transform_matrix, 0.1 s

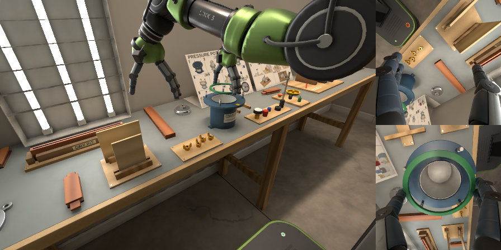R 509 -3 177, 0 0 -100, -100 8 0, 126, tips 0 -71 145, 12 74 147, -12 73 146. L 462 337 243, 0 0 -100, 74 67 0, 126, tips 0 75 145, 12 -74 147, -12 -74 147. Base. Camera -40 537 428, 73 -46 -50, -55 -83 -4
right matrix: -0.084 -0.996 0.000 0.509 -0.996 0.084 -0.004 -0.003 0.004 0.000 -1.000 0.177; gripper: 0.126; thumb: 0.000 -0.071 0.145; index: 0.012 0.074 0.147; middle: -0.012 0.073 0.146
left matrix: -0.669 0.743 0.002 0.462 0.743 0.669 -0.004 0.337 -0.004 -0.001 -1.000 0.243; gripper: 0.126; thumb: 0.000 0.075 0.145; index: 0.012 -0.074 0.147; middle: -0.012 -0.074 0.147
base: 0.000 0.000 0.000

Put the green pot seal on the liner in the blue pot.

right matrix: -0.083 -0.997 -0.003 0.506 -0.997 0.083 -0.001 0.002 0.001 0.003 -1.000 0.177; gripper: 0.113; thumb: 0.000 -0.058 0.148; index: 0.012 0.068 0.149; middle: -0.012 0.056 0.150
